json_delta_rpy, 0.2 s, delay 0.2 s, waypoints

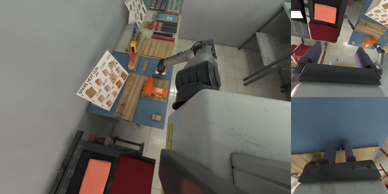R 128 -622 874, 0 0 -100, -100 1 0, 27. L 454 118 1521, 0 0 -100, 0 -100 0, 94. Base. Head -80 69. Camera 170 -55 1711, 6 -36 -93, -98 -17 0

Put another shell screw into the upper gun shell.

{"right": {"position": {"x": 0.1, "y": 0.5, "z": -11.1}, "rotation": {"roll": 0.0, "pitch": 0.0, "yaw": 0.1}, "grip": 0.20}, "left": {"position": {"x": -0.4, "y": -0.1, "z": -0.5}}, "base": {"forward": -0.1, "left": 0.0, "turn_left": 0.0}, "head": {"pan": 0.1, "tilt": 0.0}}
